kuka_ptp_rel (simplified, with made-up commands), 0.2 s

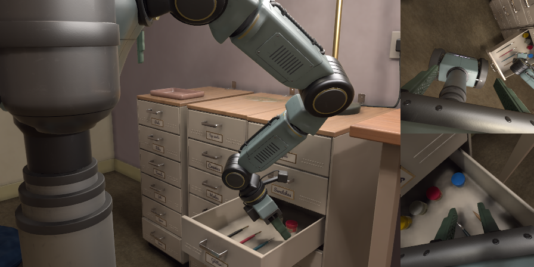R joints 38 52 -99 91 22 -75 147, 296 -434 47, 13 -57 -81, -97 -26 3, 41. L joints 97 11 -81 115 100 -97 105, 291 -21 489, 0 0 -100, 0 -100 0, 110. Torso joints 96. Camera -591 -284 530, 97 7 -25, 7 -100 -1

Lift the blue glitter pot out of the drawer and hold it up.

R: PTP_REL {A1 -0.43, A2 -3.57, A3 1.11, A4 -5.90, A5 -0.26, A6 -5.39, A7 3.14}
